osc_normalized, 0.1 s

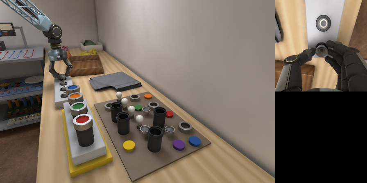R 810 67 883, 0 0 -100, -54 84 0, 36, tips 0 -29 176, 30 25 177, 0 30 179, -30 25 177. Camera -123 -554 1279, 88 9 -46, 11 -99 2

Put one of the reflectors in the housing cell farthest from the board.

[0.000, 0.000, 0.000, 0.000, 0.000, 0.000, 0.72, 0.000, -0.006, 0.006, 0.000, 0.000, 0.000, 0.000, 0.007, 0.001, 0.000, 0.000, 0.000]
